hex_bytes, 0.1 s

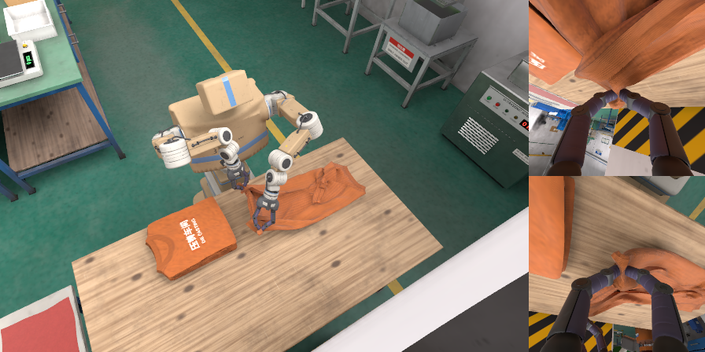R -92 1227 752, 17 97 -15, 65 0 76, 3, tips 0 -1 145, 0 18 145. L -3 1229 558, -26 80 -55, 97 23 -11, 0, tips 0 11 145, 0 -5 146. Base. Camera 2178, 1 83 55, 100 -1 0

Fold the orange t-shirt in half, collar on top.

8017CA783800800800FEC8008008008008008007A07AD7C183C7D07E4FFF800800800800800800800800800
